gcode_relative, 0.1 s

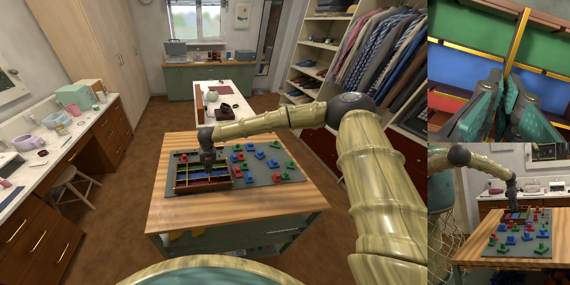R 672 88 90, 6 2 -100, 22 -98 0, 4. Base. Camera 135 7 719, 77 7 -63, 9 -100 0

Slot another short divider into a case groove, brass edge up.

G91 G1 X0.6 Y0.0 Z-1.4 A-0.3 B1.1 C0.0 S0.0
